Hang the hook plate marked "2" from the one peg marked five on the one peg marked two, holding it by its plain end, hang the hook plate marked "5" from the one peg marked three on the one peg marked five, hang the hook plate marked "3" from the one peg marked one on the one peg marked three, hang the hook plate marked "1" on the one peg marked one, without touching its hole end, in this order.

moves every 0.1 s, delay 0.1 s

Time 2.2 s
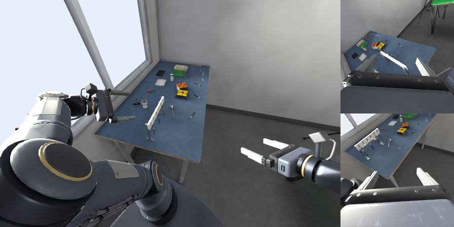C546 R581601304466558575593507537110e575538193 L458585343572546553535542416110e465538254

hold
B501499502
B502496506
B504492512
R501500499 L501499499 B507488518
B510484525
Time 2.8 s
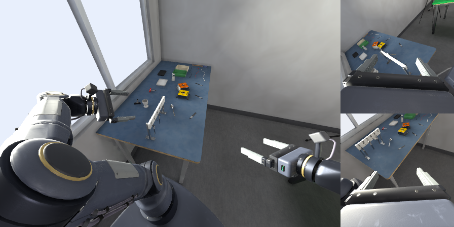C546 R581601304466558575593507537110e574538192 L458585343572546553535542416110e464537255

B512480531
B514476537
B517472543
B519469547
B521466553
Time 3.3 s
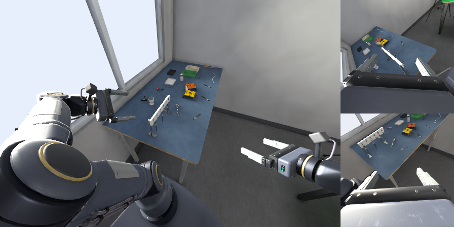C546 R581601304466558575593507537110e575538193 L458584343572546553535542416110e465538255

B524462559
B526459563
B528456569
B529455572
B531452575
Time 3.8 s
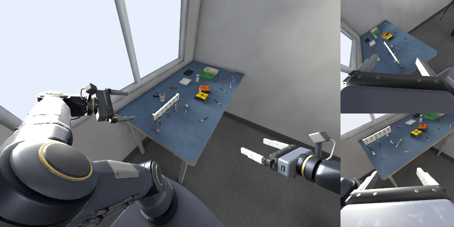C546 R581601304466557575593507537110e571538191 L458584343572546553535542416110e462538256

B532450578
B534448582
B534448583
B536445587
B536445587
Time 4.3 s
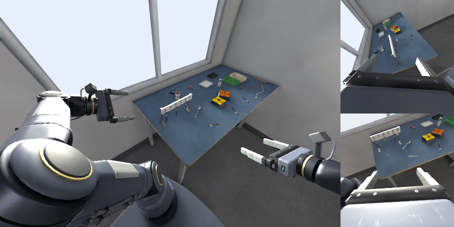C546 R581601304466558575593507537110e570538191 L458584343572546553535542416110e462538257

B537445587
B537444588
B538443591
B538443591
B538444590
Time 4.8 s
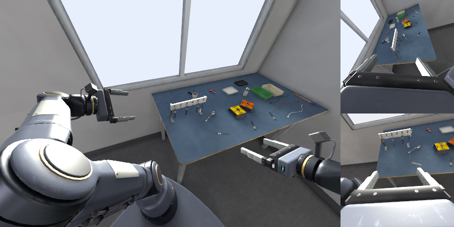C546 R581601304466557575593507537110e575538193 L458584343572546553535542416110e465538255

B537445587
B536446586
B536446586
B534448583
B532450578
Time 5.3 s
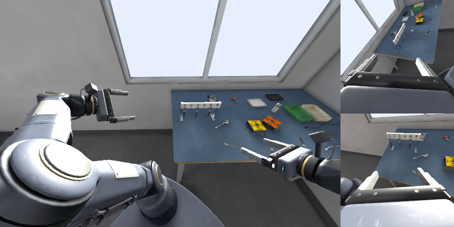C546 R581601304466557575593507537110e570538192 L458584343572546553535542416110e462538257

B531451577
B530454572
B528456569
B526460563
B524462559
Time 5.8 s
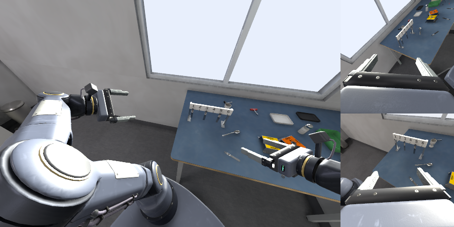C546 R581601304466557574593507537110e571538192 L458584343571546553535542416110e462538256

B522465554
B519469549
B517472544
B515475538
B513478533
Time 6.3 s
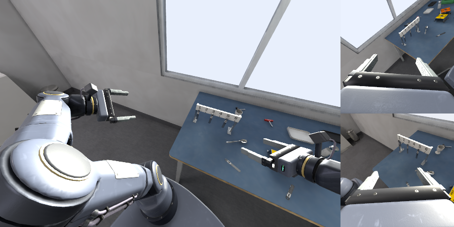C546 R581601304466558574593507537110e573538192 L458584343572546553535542416110e463538255

B510483527
B507487520
B505491513
B503495507
hold
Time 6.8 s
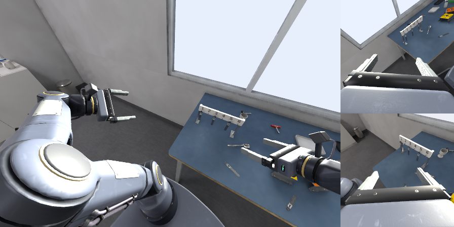C546 R581601304466557574593507537110e574538193 L458584343571546553535542416110e464538255

hold
hold
hold
hold
R500504504500500500460
R500511510500502500460
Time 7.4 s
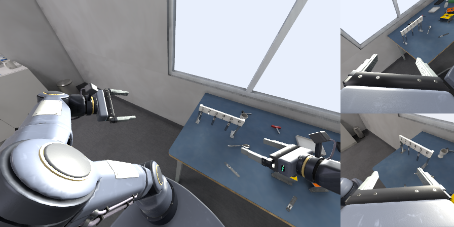C546 R581601304466557575593507537110e575538193 L458584343572546553535542416110e465538254

R502521520499506499460
R503531528497511499500
R505540536496517498500
R506546542496522498460
R506547544497525497460
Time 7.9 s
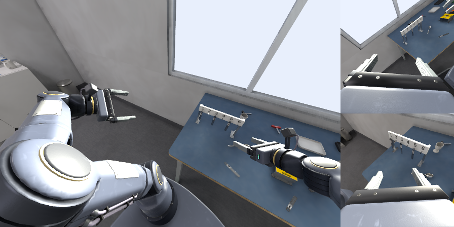C546 R583616318481561577598507519078e581538205 L458584343571546553535542416110e465538254

R506549544498526497462
R507549544499527497500
R509547543500527497500
R509546544502526497500
R509544543503525497500
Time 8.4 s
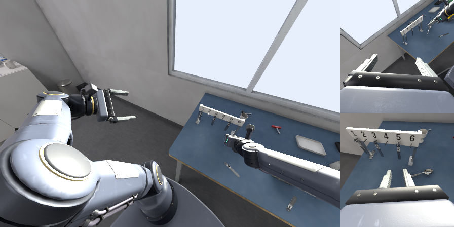C546 R586641341519564575596502474032e592547240 L458584343571546553535542416110e465538254

R510539541503520497500
R511530536502514498500
R511519526
R508510516501503499500
R505503507
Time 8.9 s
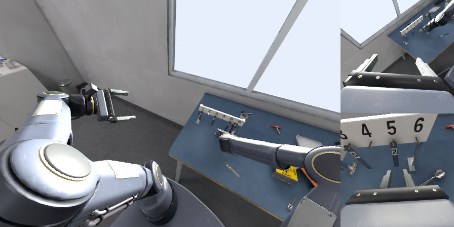C546 R591657358540561569587500450032e591565268 L458585343571546553535542416110e465538254

hold
hold
R500499499
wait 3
R500498498
hold
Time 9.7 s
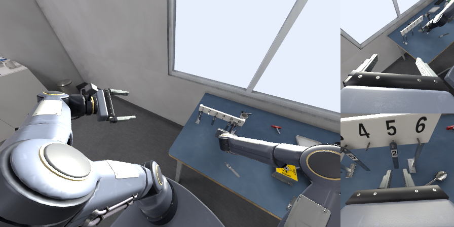C546 R592658360540560569586500450032e591566270 L458585343572546553535542416110e465538254

hold
hold
R502501505
R505502510
R507502512
R507501510
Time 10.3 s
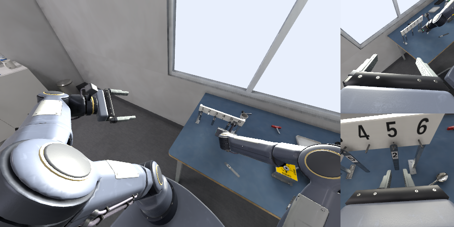C546 R593658362540560569586500450032e591567270 L458585343572546553535542416110e465538254

R504500506
hold
hold
hold
R500499499500500501476
hold
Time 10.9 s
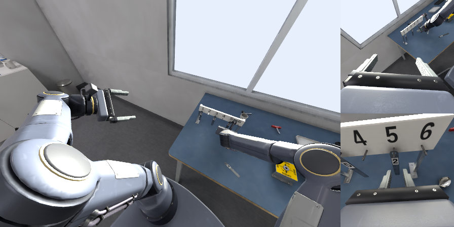C546 R595659365540560569586500450032e591569272 L458585343572546553535542416110e465538254

hold
hold
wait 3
R500499499500500500504
hold
hold
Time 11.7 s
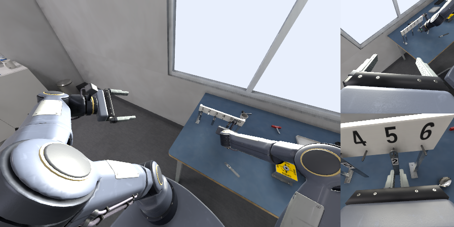C546 R595659365540561569586500450013e591569272 L458585343572546553535542416110e465538254

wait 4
R498497495
R495496491
R491495486
R487496484
R480497491
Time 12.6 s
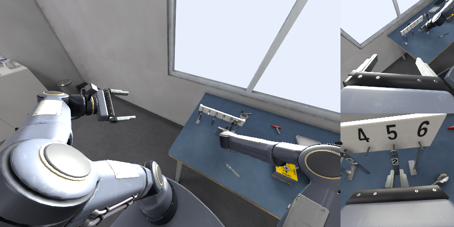C546 R592657361540561569586500450013e591567270 L458585343572546553535542416110e465538254

R473498502
R464499514
R459498522
R454499526
R456499525
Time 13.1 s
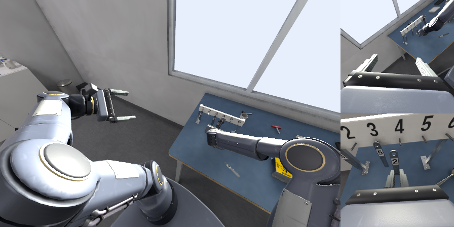C546 R575657366540561568586500450013e583568275 L458585343571546553535542416110e465538254

R465500522
R475500521
R490500517501500500500
R500500513
R503500507
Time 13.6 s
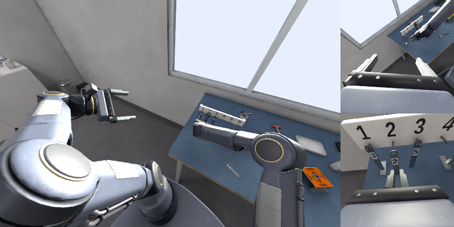C546 R562657377540561569586500449013e573574284 L458585343572546553535542416110e465538254

hold
hold
hold
R502499501
R503499504
R505500506
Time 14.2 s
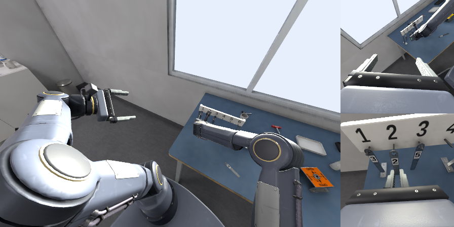C546 R563657379540561569586500449013e572576284 L458585343572546553535542416110e465538254

R505501506
R505501506
R503501505
R502501502
R501500500
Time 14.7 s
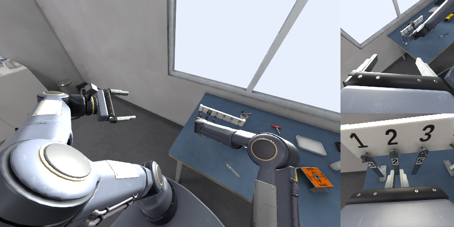C546 R565658383540561569586500449013e573578286 L458585343572546553535542416110e465538254

hold
hold
R500499499500500500519
hold
hold
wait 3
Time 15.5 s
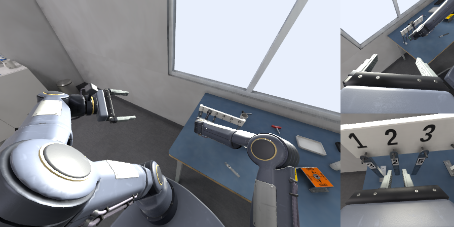C546 R565659383540561569586500449032e573578286 L458585343572546553535542416110e465538254

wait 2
R497499494
R495499488
R496498482
R501498478
R512499477
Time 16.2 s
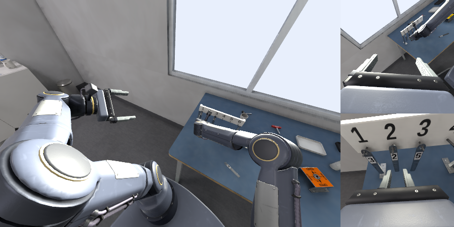C546 R564658379540561569586500450032e573576285 L458585343572546553535542416110e465538254

R522499480
R524500493
R520500504
R514499510
R509498509
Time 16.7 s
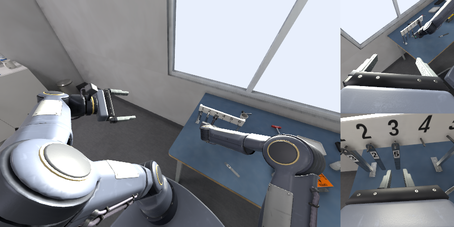C546 R572658374540561569586500450032e579573281 L458585343572546553535542416110e465538254

R503499505
hold
R500499499
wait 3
R500499499500500500477
hold
hold
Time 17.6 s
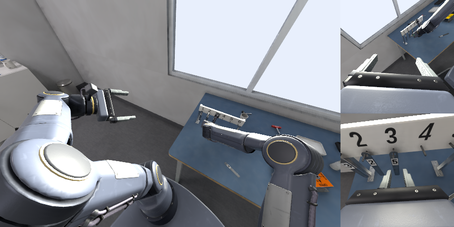C546 R575658376540561569586500449032e579574281 L458585343572546553535542416110e465538254

hold
hold
hold
hold
R500499499500500500496
R500499499500500500504
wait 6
R498497495
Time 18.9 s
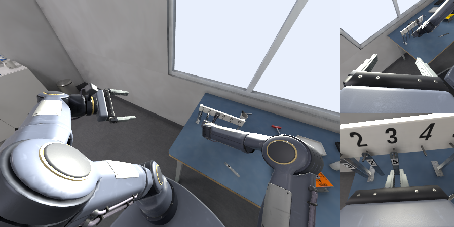C546 R575658376540561568586500449013e579574281 L458585343572546553535542416110e465538254

R495496490
R493495485
R494496481
R503497478
R515498477
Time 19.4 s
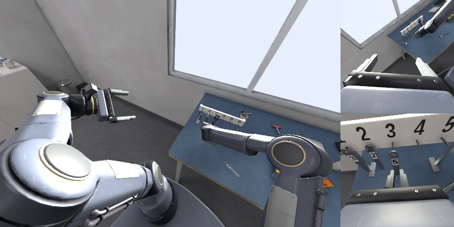C546 R572657370540561569586500450013e579571279 L458585343572546553535542416110e465538254

R529498476
R537498476
R537500481
R531501488e514495488
R521501498
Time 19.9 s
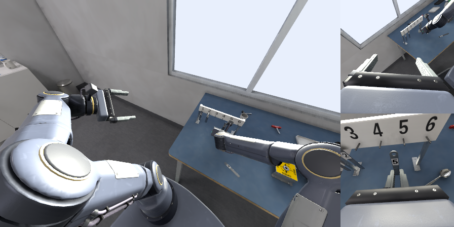C546 R588657360540561569586500450013e589566271 L458585343572546553535542416110e465538254

R513500505
R506500505
hold
hold
hold
R501499502
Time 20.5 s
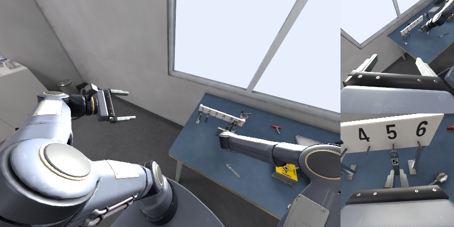C546 R593657361540561568586500449013e591566270 L458585343572546553535542416110e465537254

R503500505
R504501507
R504501506
R504501506
R504502505
